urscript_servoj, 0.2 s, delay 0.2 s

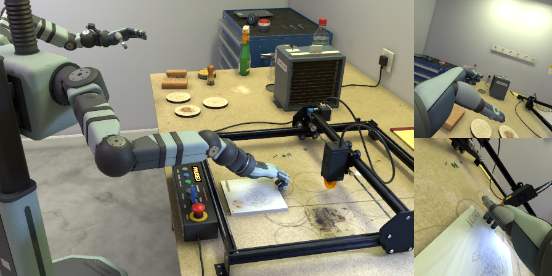R joints 106 126 71 102 35 21 -86, 286 -672 -2, 18 -15 -97, 72 -66 23, 0, tips 54 80 67, 20 67 89, 4 71 93, -11 66 89. L joints 117 45 34 94 -44 -14 -4, 573 91 240, -8 -98 -20, -93 14 -33, 81, tips 13 10 103, 18 -89 104, 3 -89 105, -11 -90 102. Torso joints 691. Camera -631 -1115 696, 72 51 -47, 58 -81 0
servoj([1.8557, 2.2068, 1.2352, 1.7848, 0.6027, 0.3696, -1.4932]) # right
rq_move(255) # right
set_thumb([0.054, 0.080, 0.067]) # right
set_index([0.020, 0.067, 0.089]) # right
set_middle([0.004, 0.071, 0.093]) # right
set_ring([-0.011, 0.066, 0.089]) # right
servoj([2.0439, 0.7849, 0.5982, 1.6338, -0.7625, -0.2439, -0.0781]) # left
rq_move(0) # left
set_thumb([0.013, 0.010, 0.103]) # left
set_index([0.018, -0.089, 0.104]) # left
set_middle([0.003, -0.089, 0.105]) # left
set_ring([-0.011, -0.090, 0.102]) # left
set_torso([0.691])

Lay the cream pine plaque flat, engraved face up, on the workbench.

servoj([1.8321, 2.3347, 1.2801, 1.9259, 0.6557, 0.3972, -1.4844]) # right
set_index([0.020, 0.067, 0.088]) # right
servoj([2.0433, 0.7834, 0.5990, 1.6314, -0.7616, -0.2436, -0.0764]) # left
